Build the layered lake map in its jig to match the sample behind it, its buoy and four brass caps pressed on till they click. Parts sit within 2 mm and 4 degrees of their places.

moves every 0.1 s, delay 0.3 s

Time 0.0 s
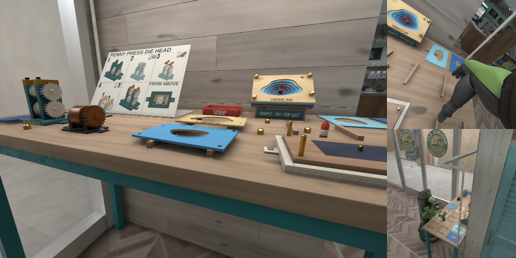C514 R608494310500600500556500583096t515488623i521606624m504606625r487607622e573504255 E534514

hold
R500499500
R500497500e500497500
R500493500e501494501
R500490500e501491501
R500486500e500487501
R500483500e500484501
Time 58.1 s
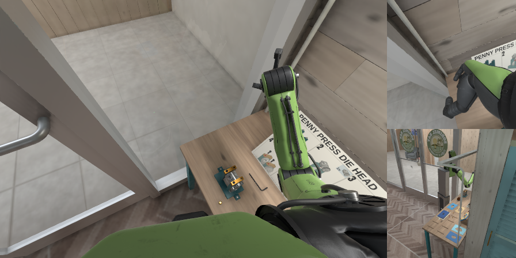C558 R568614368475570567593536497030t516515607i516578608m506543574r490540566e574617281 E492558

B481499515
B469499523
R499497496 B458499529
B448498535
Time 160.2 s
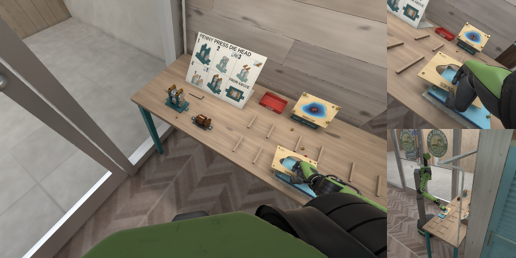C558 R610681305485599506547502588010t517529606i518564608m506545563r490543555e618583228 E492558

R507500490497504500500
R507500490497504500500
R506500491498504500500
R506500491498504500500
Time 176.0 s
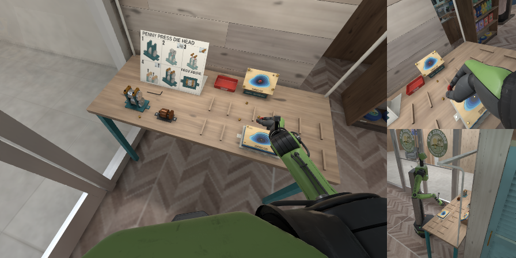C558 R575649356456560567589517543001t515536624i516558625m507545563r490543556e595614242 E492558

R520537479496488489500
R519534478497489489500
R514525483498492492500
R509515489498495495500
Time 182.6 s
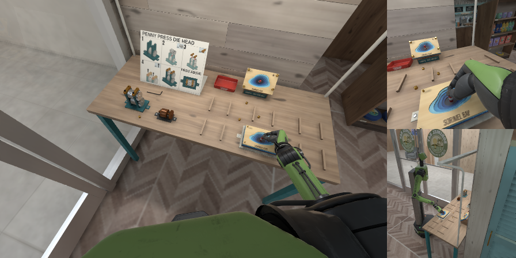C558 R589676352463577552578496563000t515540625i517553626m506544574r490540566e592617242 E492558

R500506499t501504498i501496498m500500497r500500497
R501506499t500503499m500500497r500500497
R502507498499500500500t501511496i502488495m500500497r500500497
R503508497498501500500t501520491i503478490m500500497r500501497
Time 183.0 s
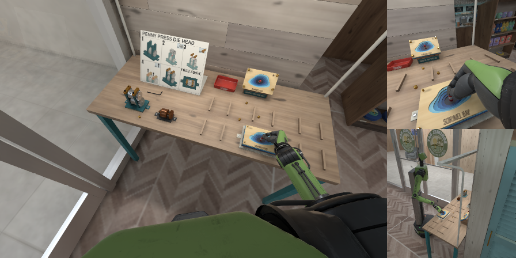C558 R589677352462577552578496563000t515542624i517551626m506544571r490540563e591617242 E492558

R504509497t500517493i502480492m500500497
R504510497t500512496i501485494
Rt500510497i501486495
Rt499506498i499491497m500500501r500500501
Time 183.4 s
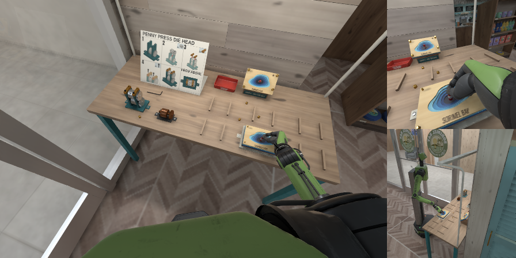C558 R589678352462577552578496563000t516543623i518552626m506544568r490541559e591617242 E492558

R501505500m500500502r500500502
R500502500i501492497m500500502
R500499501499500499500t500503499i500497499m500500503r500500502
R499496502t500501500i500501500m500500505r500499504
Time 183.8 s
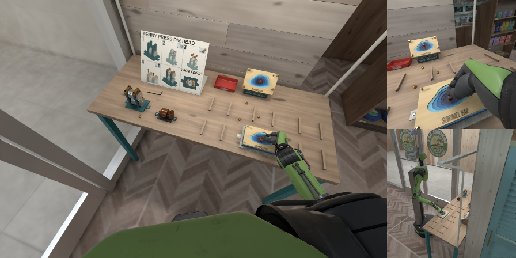C558 R590678352462576552578496563000t515541624i517551625m506544567r490541559e592617242 E492558

R498496501501500500500t500491500i498513500m500500506r500499505
Rt501488500i498517501
R500499500500500500500i498516500
Ri499507500
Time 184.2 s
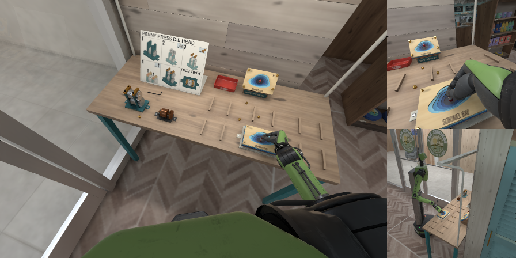C558 R589676352463577551578496563000t514539625i517551625m506544571r490541563e591617242 E492558

hold
hold
hold
hold
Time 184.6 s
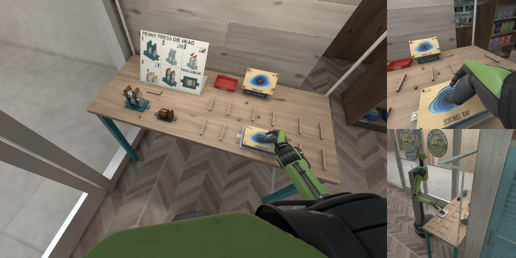C558 R589676352463577552578496563012t515527625i515566626m506544575r490540566e592617242 E492558

hold
R500501500
R500505500
R499509500500499500500
R499511500
R500511500
R500511501
R500510500
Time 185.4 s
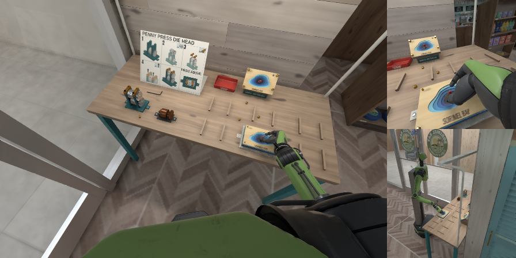C558 R589678352462577551578496563013t515527625i515566626m506544575r490540566e591617242 E492558

R500506500
R500502500
hold
hold
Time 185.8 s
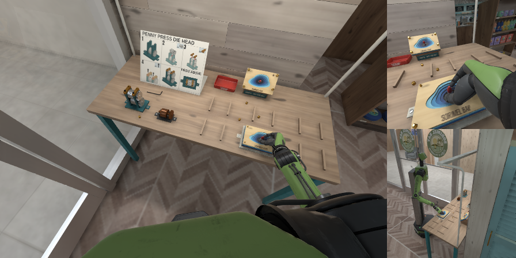C558 R589683352462577551577496563013t515527625i515566626m506544575r490540566e588619243 E492558

Rt500506500i501493500
hold
Rt500506500i501493500
Rt500506500i501493500
Ri501493500
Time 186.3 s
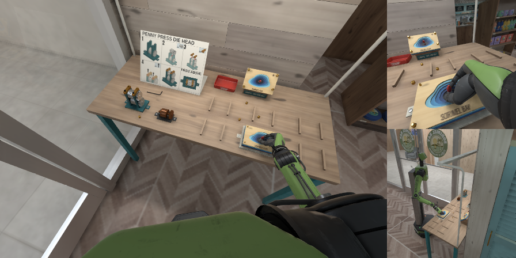C558 R589683352462577551577496563008t516530625i515563626m506544575r490540566e588619243 E492558

Rt499502499i500496499
Rt500507498i501493497m500500499r500500499
Rt501511496i502489495m500500497r500500497
Rt501513496i502487495
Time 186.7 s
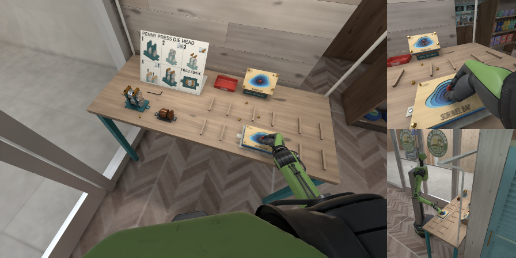C558 R589683352462577551577496563002t515534625i516558627m506544575r490540566e588619243 E492558

Rm500500497r500500497
R500499500i502488496m500500497r500500497
R500497500m500500497
R500496500m500500497r500500497
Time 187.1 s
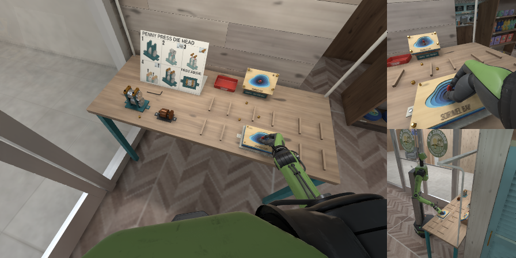C558 R589683352462577551577496563001t515534625i516557626m506544572r490540563e588619243 E492558

R500495500
R500495500t502512496m500500497r500501497
hold
Rm500500497r500501498
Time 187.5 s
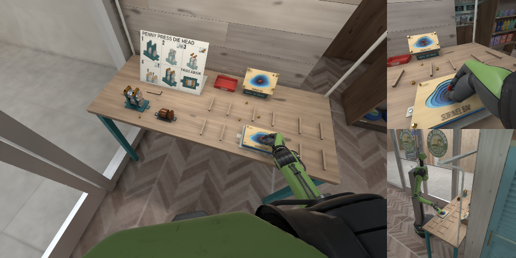C558 R589683352462577551577496563001t515535625i516557626m506544568r490540560e588619243 E492558

hold
Rm500500497r500501499
R499500500
R499502499
R499503499t501506498i501494498
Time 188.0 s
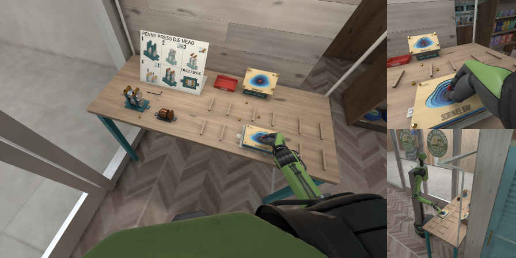C558 R589682352462577551577496563001t515535624i516557626m506544565r490542557e588619243 E492558

Rt500499500i500499500m500500501
Rt500499500i500502500
R500500499t500498500i500503500
Rt500497500i500503500
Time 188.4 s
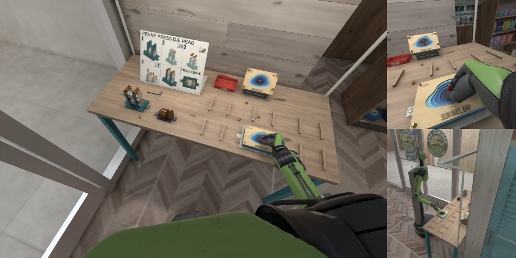C558 R589683352462577551577496563001t515534624i516557626m507544563r490542556e587619243 E492558

Rt500495500i499506500m500500502r500499503
Rt500497500i499505499m500499505r500499505
Ri499503499m500499504r500498506
Rm500498505r500499506
R500500500m500499504
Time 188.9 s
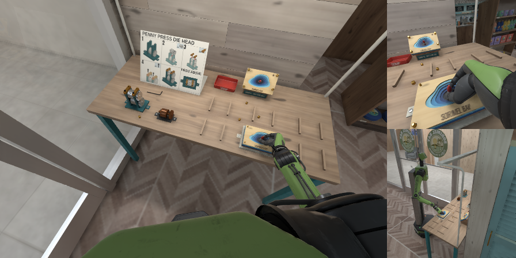C558 R589683352462577551577496563007t515530625i516562626m507544564r490542557e588619243 E492558

R500498500t500498500i500502500r500500503
R500495500m500500502
R500490500t500495500i500505500m500501502
R500486500
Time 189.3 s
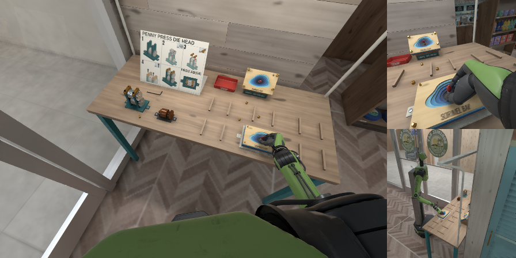C558 R589683352462577551577496563009t515529624i515565625m507542571r490540564e588619243 E492558

R500484497
R501486492500499500500m499501501
R503488485500497500500
R504491476500495500500
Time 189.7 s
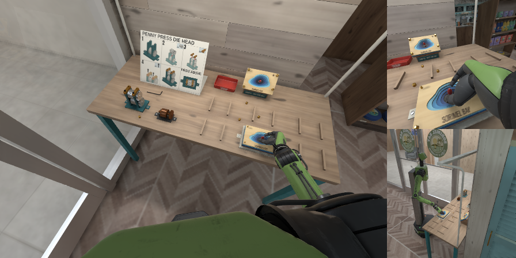C558 R589679352462577551577496563016t514525625i515569625m507543573r490540566e590618242 E492558

R504493474500493500500
R503495478500493500500
R501497486500495501500
R500499494
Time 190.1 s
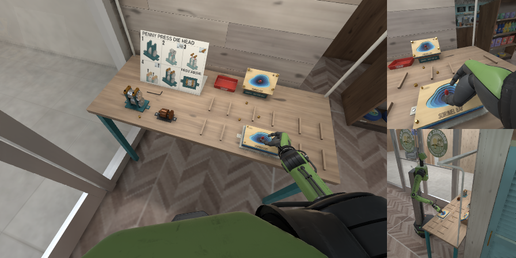C558 R590674346461577550575496566018t514524624i515571625m506544574r490540566e597612237 E492558

R499500498500499500500
hold
hold
R504497502499503500500
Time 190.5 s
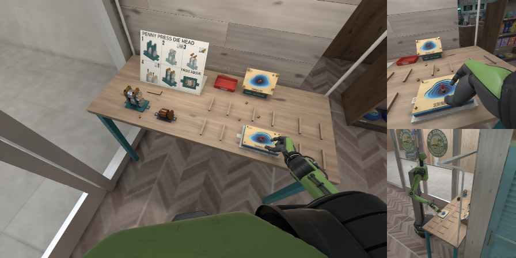C558 R591673339457577547570496571018t514524624i515571625m506544574r490540566e602606233 E492558

R509494505498506501500
R517489509498511501500
R524485512497515501500
R526482512497518501500
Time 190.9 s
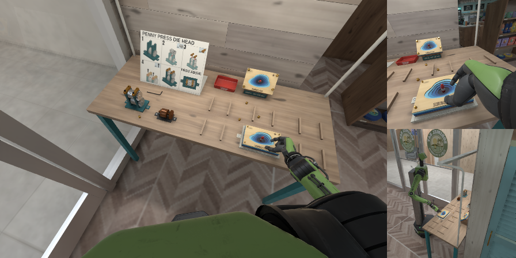C558 R591673339457577547571496570018t514524624i515571625m506544574r490540566e603606233 E492558

R526482510498519501500
R525481508499519501500
R524481506499518500500
R524480505500518499500
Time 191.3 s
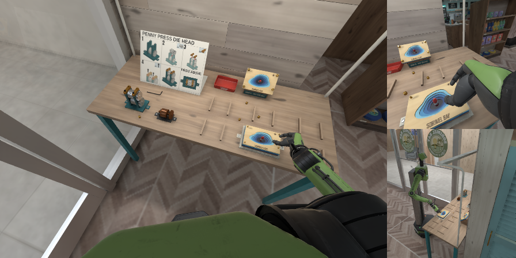C558 R599668343464578551582500558018t514524624i515571625m506544574r490540566e606602237 E492558

R524480504501519499500
R523480502501519499500
R522480501502518499500
R522480499502518499500
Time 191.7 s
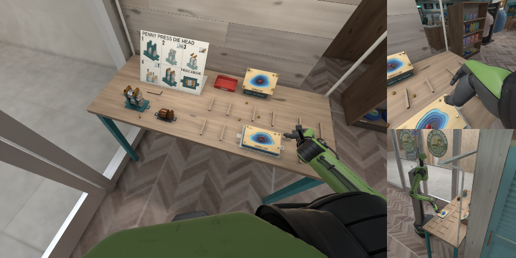C558 R612659347480579558595502530018t514524624i515571625m506544574r490540566e610598242 E492558

R522481498502518498500
R521480497503519498500
R520480495503519498500
R520479494503518498500
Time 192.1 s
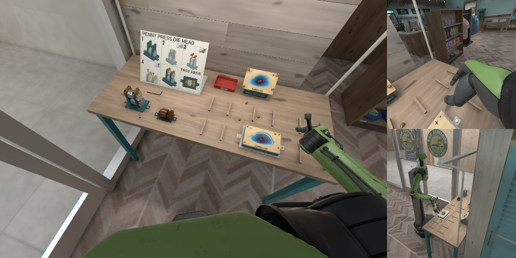C558 R622651347497578563600500504018t514524624i515571625m506544574r490540566e612596245 E492558

R520480493503518497500
R520480492504518497500
R519480491504518497500
R518479491504518497500
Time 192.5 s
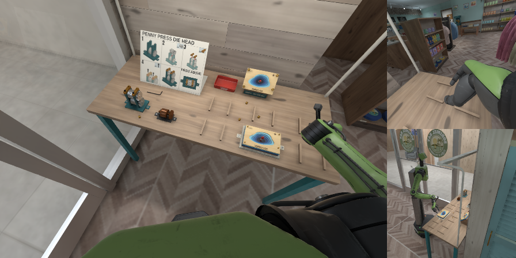C558 R631643345517575564597498477018t514524624i515571625m506544574r490540566e613594249 E492558

R518479491504518497500
R518479490504518497500
R517480490504517497500
R512484492503513498500
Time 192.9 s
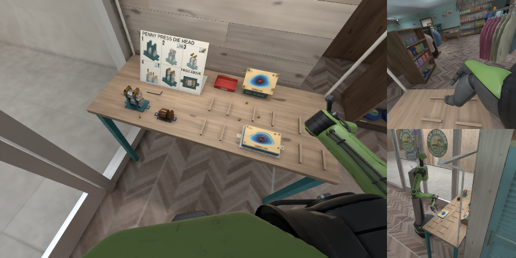C558 R640634342536570561588497452018t514524624i515571625m506544574r490540566e613593253 E492558

R507490495502508498500
R503495497501504499500
hold
R500499499
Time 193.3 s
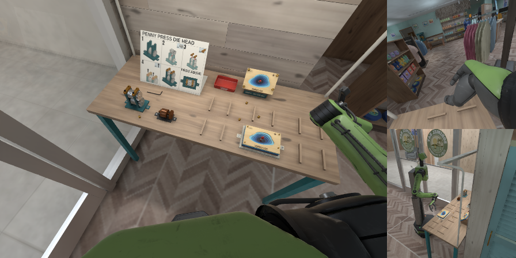C558 R647627338551565555575497434018t514524624i515571625m506544574r490540566e613592257 E492558

hold
hold
B500500504
B499500511
B499500519
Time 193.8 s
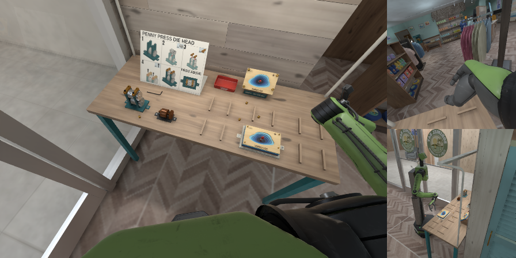C558 R648625337555564553571497430018t514524624i515571625m506544574r490540566e613591257 E492558

B498500527
R499500501 B498500534
B498500541
B497500547
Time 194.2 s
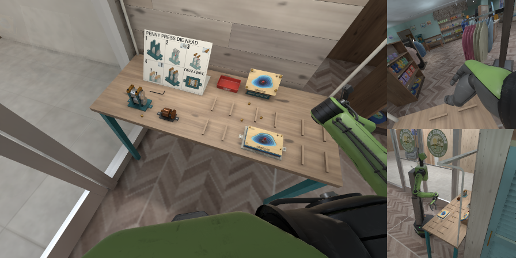C558 R648625337555564553572497430018t514524624i515571625m506544574r490540566e613591258 E492558

R499500501 B497500554
B496500560
B496500566
B496500571
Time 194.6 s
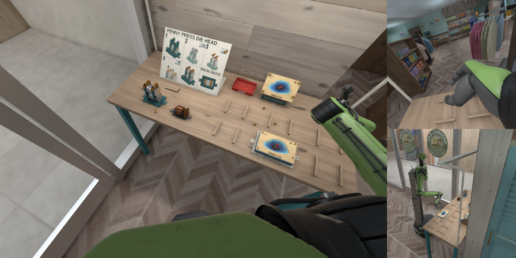C558 R648625337555564554572497430018t514524624i515571625m506544574r490540566e613591258 E492558

R499499500 B496500575
R498499501500500500500 B495500578
B495500581
B495500583
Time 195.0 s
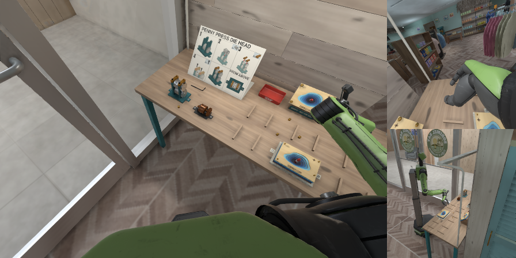C558 R648625337555564554572497430018t514524624i515571625m506544574r490540566e613591258 E492558

B495499585
B495499586
B495499586
B495499584
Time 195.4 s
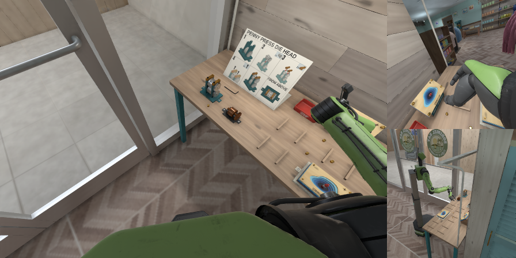C558 R648624337554565554572497430018t514524624i515571625m506544574r490540566e613591258 E492558

B495499584
B495499582
B496499579
R500500500 B496499574
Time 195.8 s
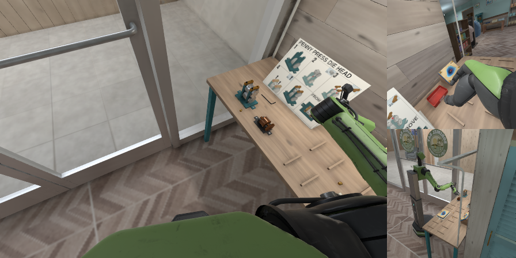C558 R648624337555565553572497430018t514524624i515571625m506544574r490540566e613591258 E492558

B496499571
B496499567
R500500499 B497499561
B497499555
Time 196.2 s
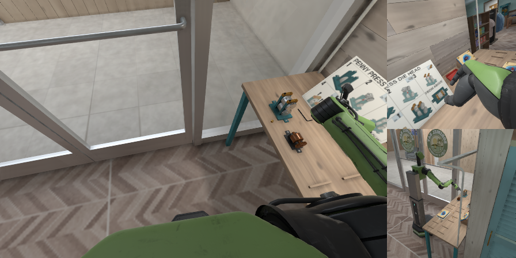C558 R648624337555565553572497430018t514524624i515571625m506544574r490540566e613591258 E492558

B497499549
B497499543
B498499535
R500500499 B499500528
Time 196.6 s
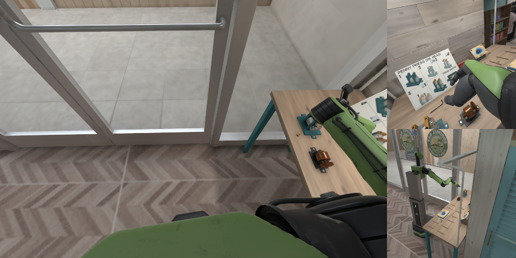C558 R648625337555564553572497430018t514524624i515571625m506544574r490540566e613591258 E492558

B499500521
B499500513
R501500499 B500500505
hold
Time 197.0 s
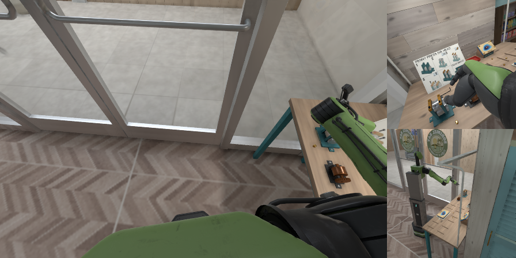C558 R648625337555564553572497430018t514524624i515571625m506544574r490540566e613591258 E492558

hold
hold
hold
R500501500500500500500
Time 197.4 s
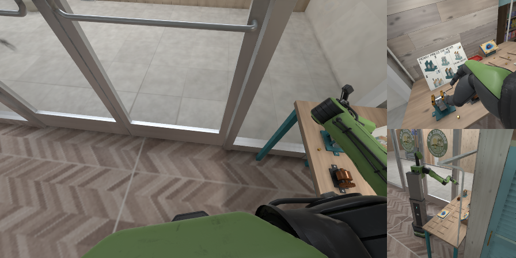C558 R649625337555564553571497430018t514524624i515571625m506544574r490540566e613591258 E492558

R500504500e500504500
R499509500e500510500
R499514500e500515500
R500519500e500519500
R500523500e500522500
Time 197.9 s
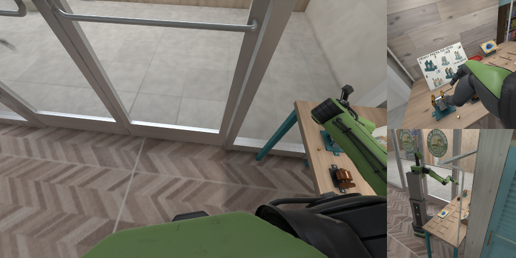C558 R649625337555564553572497430018t514524624i515571625m506544574r490540566e614591257 E492558

R500526500e499524500
R499527501e499524500
R499525501e499524500
R499524501e500523500
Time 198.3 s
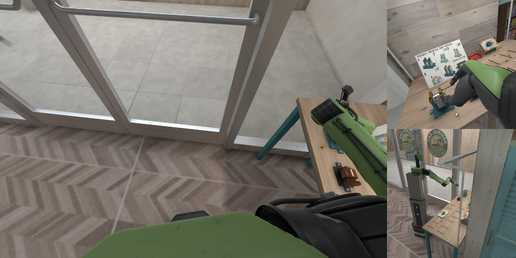C558 R649625337555564553572497430018t514524624i515571625m506544574r490540566e613591257 E492558

R499523500e500523500
R500523500e500523500
R500524501e500523500
R500524501e500523500
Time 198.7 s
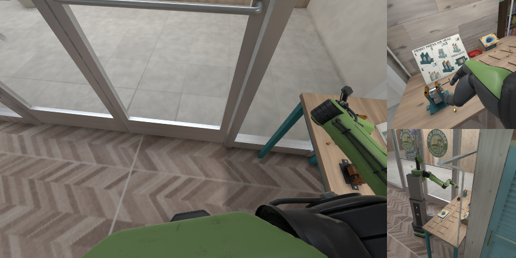C558 R649626337554565554572497430018t514524624i515571625m506544574r490540566e613593257 E492558

R499524501e500523500
R499523500e500523500
R499522500e500523500
R499523500e500523500
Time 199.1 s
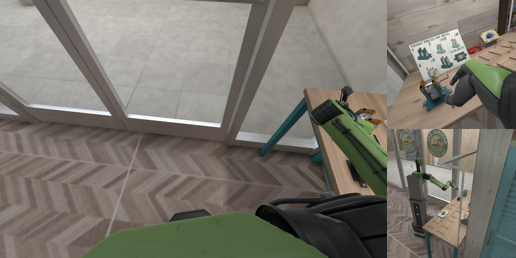C558 R649626337554565554572498430018t514524624i515571625m506544574r490540566e613592257 E492558

R499523501e500523500
R500524501e500523500
R500523501e500523500
R499523500e500523500
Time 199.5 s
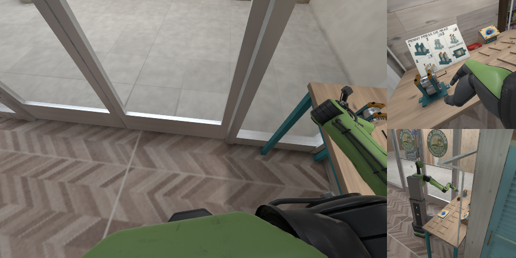C558 R649626337554565554572497430018t514524624i515571625m506544574r490540566e613592257 E492558

R499523500e500523500
R500524500e500523500
R500522501e500522500
R499518501e501521501
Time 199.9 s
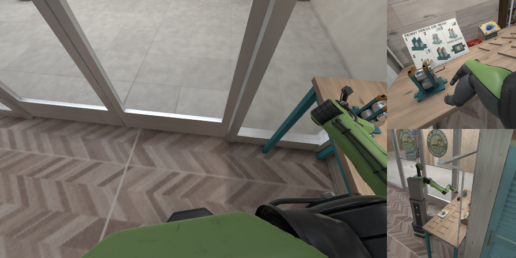C558 R649626337554565554572497430018t514524624i515571625m506544574r490540566e613592257 E492558

R499512501e501516501
R500507500e500509500
hold
hold
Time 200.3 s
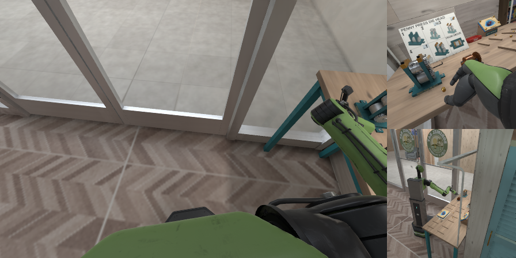C558 R648625337555564554572497430018t514524624i515571625m506544574r490540566e613591257 E492558

hold
hold
R504501501500501500500t501502500i500499500
R509502502500503501500t501504500i500497500
R516504503500505501500t501508499i501493499m500500498r500500498
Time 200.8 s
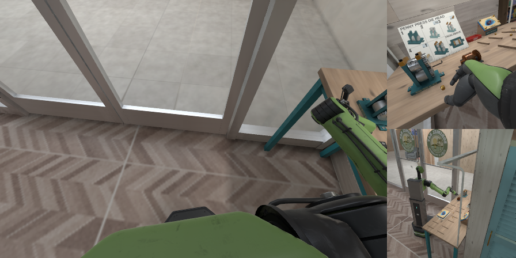C558 R649625337555564553572497430018t514524624i515571625m506544574r490540566e614591258 E492558

R520506504501505502500t500502500i500498500m501500500r500500501
R520506504501504501500t500498500m500500501r500500501
R517506504501502501500
R512507503500499501500
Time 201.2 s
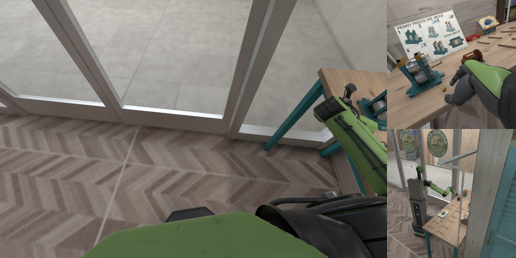C558 R653626338556565551569498427013t515528624i516568625m506544573r490540565e613592259 E492558

R507508503500497500500t499500500
R504507502500497500500t500505499i500496499m500500499r500500499
R502505501500497500500t500501500i500498500m501500500r499500500
Rt500503499i500497499m500500499r500500499
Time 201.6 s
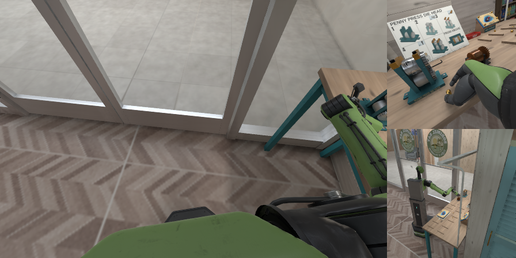C558 R660629339556566550567500425014t515526624i516568625m506544574r490540566e612593262 E492558

Rt499507499i500494499m500500498r500500498
Rt500510498i501490498m500500497r500500497
Ri501492498m500500497r500500497
Rt499507498i501493498m500500497r500500497
